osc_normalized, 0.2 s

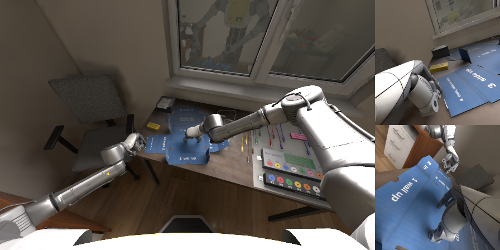R 593 -27 18, 15 0 -99, 6 100 1, 42, tips 12 10 134, 16 88 135, 6 47 72, -11 44 64. L 585 274 13, 28 -33 -90, -96 -1 -29, 0, tips 23 -48 87, 19 -51 134, 7 -47 81, -11 -44 71. Base. Head 0 49. Camera 129 2 707, 66 0 -75, 0 -100 0

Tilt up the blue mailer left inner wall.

[0.001, 0.002, -0.001, 0.000, 0.000, 0.000, 0.48, 0.000, 0.000, 0.000, 0.000, 0.000, 0.000, 0.000, 0.000, 0.000, 0.000, 0.000, 0.000, 0.004, -0.014, 0.012, -0.037, 0.001, -0.007, 1.00, 0.000, 0.000, 0.000, 0.000, 0.000, 0.000, 0.000, 0.000, 0.000, 0.000, 0.000, 0.000, 0.000, 0.001, 0.001, 0.000, 0.000]
